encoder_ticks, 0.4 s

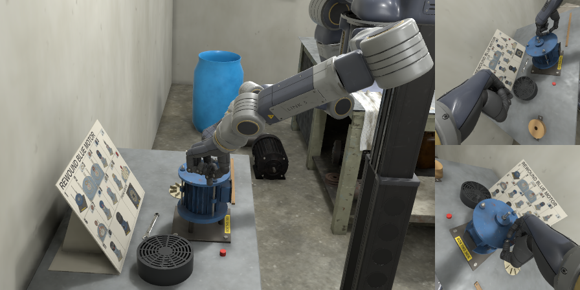R joints -17 -9 -3 104 6 -56 -10, 397 -59 192, 3 2 -100, 89 46 4, 4, tips 18 33 106, 18 60 108, 7 44 74, -10 40 66, -21 39 60. L joints 80 99 -123 106 123 -24 -48, 409 294 324, 0 0 -100, -71 71 -1, 0, tips 21 -44 80, 17 -48 125, 6 -44 74, -10 -40 66, -22 -39 59. Torso joints 820. Base. Camera 406 1308 898, -1 -90 -43, -100 -2 5
1853,1942,2018,3236,2115,1410,1940,4,18,33,106,18,60,108,7,44,74,-10,40,66,-21,39,60,2954,3177,651,3256,3445,1773,1508,0,21,-44,80,17,-48,125,6,-44,74,-10,-40,66,-22,-39,59,820,0,0,2048

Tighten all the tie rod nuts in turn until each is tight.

1853,1940,2018,3238,2114,1409,1940,0,18,36,106,19,53,108,7,43,74,-10,40,66,-21,39,59,2954,3177,651,3256,3445,1773,1508,0,21,-44,81,17,-48,125,6,-44,75,-10,-40,67,-22,-39,60,820,0,0,2048
